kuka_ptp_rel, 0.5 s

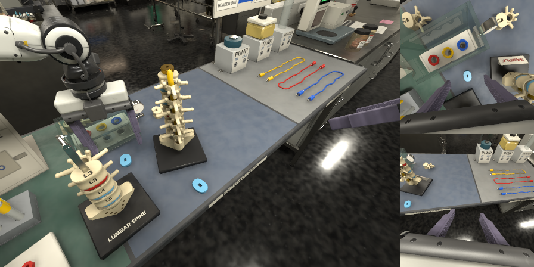R joints 70 82 -50 124 -90 71 14, 473 -292 184, 55 29 -78, 48 -88 1, 75. L joints 121 49 -124 107 -73 76 77, 441 254 75, -1 0 -100, 45 -89 0, 101. Torso joints 373. Base. Head 5 46. Camera 150 7 443, 69 6 -72, 9 -100 0

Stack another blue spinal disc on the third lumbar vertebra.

R: PTP_REL {A1 0.02, A2 -0.04, A3 0.01, A4 -0.05, A5 0.01, A6 0.04, A7 -0.02}
L: PTP_REL {A1 -1.59, A2 -0.42, A3 -0.63, A4 0.06, A5 -1.37, A6 -1.69, A7 1.25}
